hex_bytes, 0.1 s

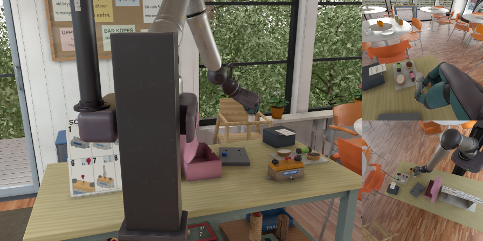R 284 344 1271, 21 84 50, 92 0 -38, 1, tips 17 35 125, 16 57 125, 7 45 63, -10 43 56, -22 42 51. Base. Camera 589, -1 28 96, 100 2 0

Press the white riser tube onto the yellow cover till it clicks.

77190A84F8017F2818FF0800800800800800800800800800800800800800800800800800800
